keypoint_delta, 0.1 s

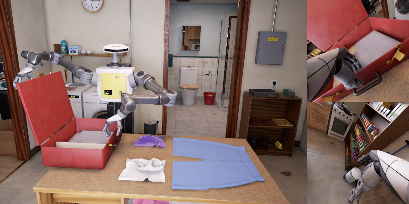R -941 377 1750, 0 100 0, -57 0 -82, 104, tips 9 -10 133, 25 112 135, 7 113 135, -11 113 131. L -252 615 1451, 0 100 1, 100 0 -9, 36, tips 14 -25 134, 25 -77 136, 6 -77 135, -11 -77 132. Base. Camera 729, 0 27 96, 100 -1 0

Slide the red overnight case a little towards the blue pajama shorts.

R500500500 L500500500495499501504499500t500498500i500503500m500502500r500502500 B500500500
